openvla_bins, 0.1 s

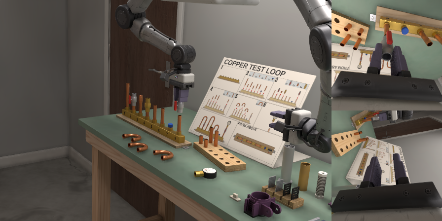R 338 28 1310, -57 -23 79, 4 -97 -26, 27. L 59 -49 1698, -5 96 26, -57 -24 79, 20. Base. Camera 586, 5 -96 -26

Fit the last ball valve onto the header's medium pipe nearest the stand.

128 128 128 128 128 128 72 128 130 128 128 127 128 1 128 128 128
